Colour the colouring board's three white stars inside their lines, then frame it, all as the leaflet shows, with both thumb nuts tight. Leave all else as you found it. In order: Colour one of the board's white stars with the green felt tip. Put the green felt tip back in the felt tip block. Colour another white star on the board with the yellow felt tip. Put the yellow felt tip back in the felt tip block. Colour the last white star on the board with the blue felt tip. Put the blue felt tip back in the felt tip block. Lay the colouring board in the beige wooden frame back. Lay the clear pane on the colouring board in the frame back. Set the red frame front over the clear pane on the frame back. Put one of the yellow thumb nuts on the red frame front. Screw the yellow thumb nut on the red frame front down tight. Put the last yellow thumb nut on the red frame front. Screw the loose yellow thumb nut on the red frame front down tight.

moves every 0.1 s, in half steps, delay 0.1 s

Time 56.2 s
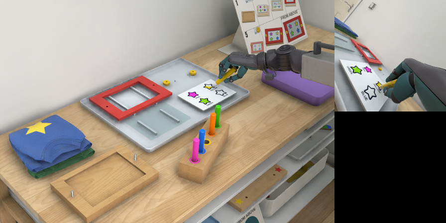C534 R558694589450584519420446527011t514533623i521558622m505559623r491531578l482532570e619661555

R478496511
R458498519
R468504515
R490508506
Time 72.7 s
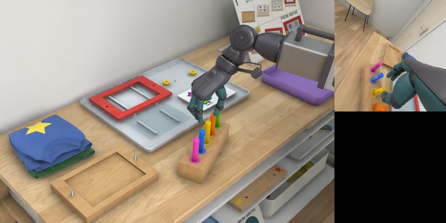C534 R533671496503600505409505459038t515521622i523574623m506574623r491531578l482532570e577621498

R486514475493500501500
R493512487
hold
hold
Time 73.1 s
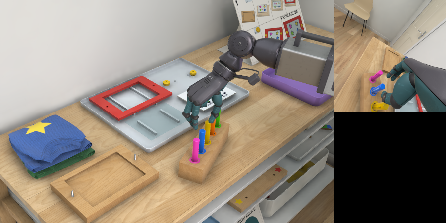C534 R530673490500600500409501458038t515521622i523574623m506574623r491531578l482532570e576623495

hold
hold
R502518501499500502500
R503540499
R503550499
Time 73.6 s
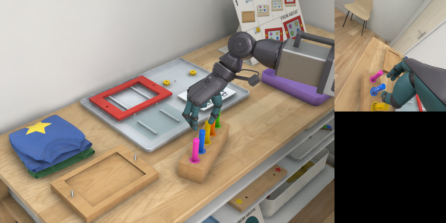C534 R530674490500600500409500458038t515521622i523574623m506574623r491531578l482532570e576625494

R502552501
R502554501
R501552503
R499544502
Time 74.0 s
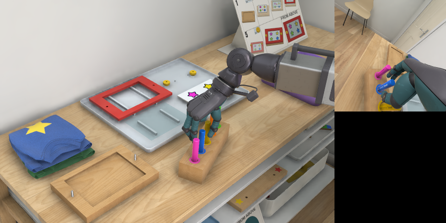C534 R530686489500600500409500458038t515521622i523574623m506574623r491531578l482532570e577634494

R499534502
R501518503
R501506503
hold
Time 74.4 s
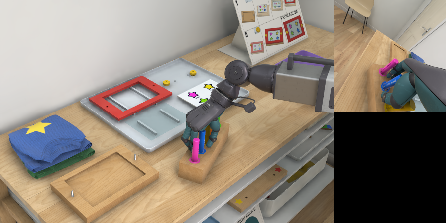C534 R530694489500600500409500458038t515521622i523574623m506574623r491531578l482532570e576641494

hold
Rt502514500i498493500m497493501
hold
Ri498493500m498493501
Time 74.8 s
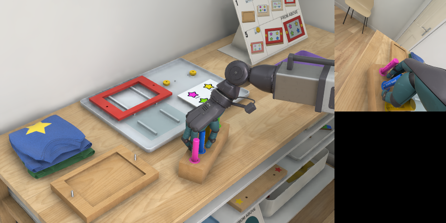C534 R530694489500600500409500458028t516528622i522570623m505571623r491531578l482532570e576641494

Ri499493499m500491500
Rm500492499
hold
Rt499502500i500498500
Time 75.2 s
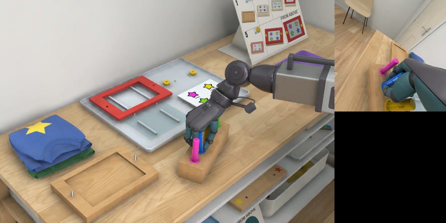C534 R530694489500600500409500458013t517534622i521563622m504561623r491531578l482532570e576641494

Ri500493499m501497500
Rt499504500m501496500
Rt499504499i500490497m501496499
Rt499507498i499493498m500496498
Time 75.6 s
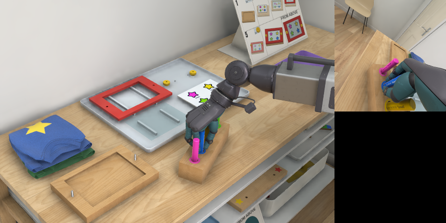C534 R530694489500600500409500458011t516533623i521559622m504558624r491531578l482532570e576641494

Rt499509497i499496499m500497498
R501498503t500512495i499498499m500499498
R501482503t501513494i499498499m500500498
R501460503t501514494i500499500
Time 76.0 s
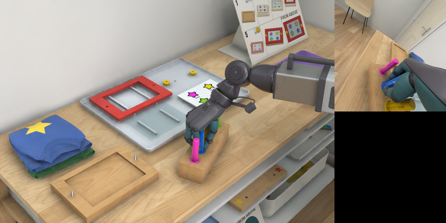C534 R530693489500600500409500458010t515534622i521559622m504559623r491531578l482532570e576641494

R501442503
R501428503
R498418508499502502500
R494412515501504507500
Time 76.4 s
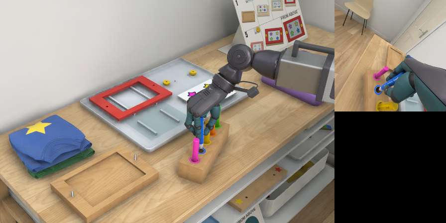C534 R530679490499600500409500459010t515537621i521561623m504561622r491531578l482532570e577631494

R488414532502506517500
R486418549505510525500
R491434565507514531500
R499454576507518531500
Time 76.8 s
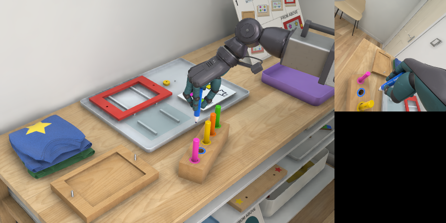C534 R527661497486599503408488464010t516537621i521561623m504562622r491531578l482532570e580618497

R511474587506524528500
R523494593507526526500
R533512596505526521500
R538526595503526515500
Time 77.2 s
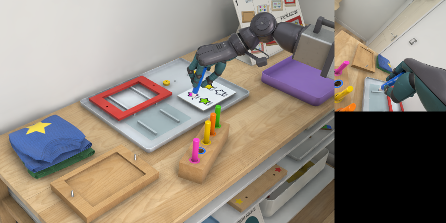C534 R529657516467594512407470479010t516537621i521561623m504562622r491531578l482532570e590618505

R540536591501524512500
R544542589499524511500
R545544587500522509500
R548546584498522508500
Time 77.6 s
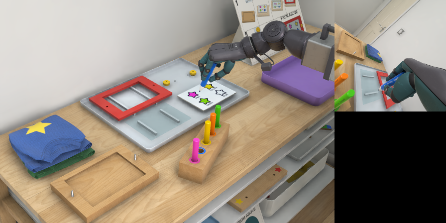C534 R538664536462591518408462496010t516537621i521561623m504562622r491531578l482532570e600627515

R548548581495520509500
R548548581495518509500
R548546581493516510500
R549546582492516511500
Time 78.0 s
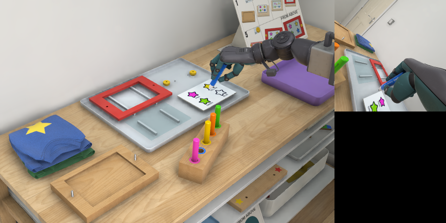C534 R548674554458588520411455510010t516537621i521561623m504562622r491531578l482532570e610638525

R549544582493514512500
R549540580495512513500
R543530572493510514500
R535522562493508512500
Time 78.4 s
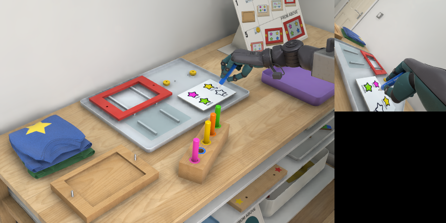C534 R559683571451585519418447521010t516537621i521561623m504562622r491531578l482532570e619649537

R527516548495504509500
R518510534498502508500
R509506521498502504500
R503504508500502500500
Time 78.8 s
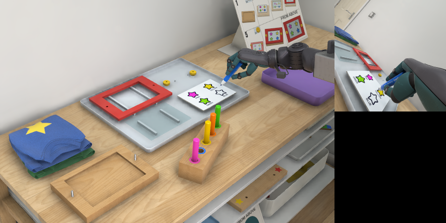C534 R564686580445582518422442526010t516537621i521561623m504562622r491531578l482532570e625655547

hold
hold
R500500500
hold
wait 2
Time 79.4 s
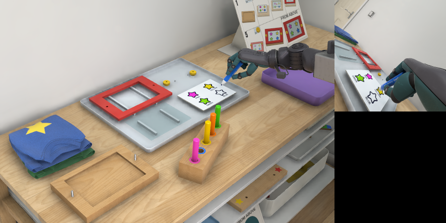C534 R564686581446582519422443526010t516537621i521561623m504562622r491531578l482532570e625655547

hold
hold
R498500499
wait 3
R499514502499500502500
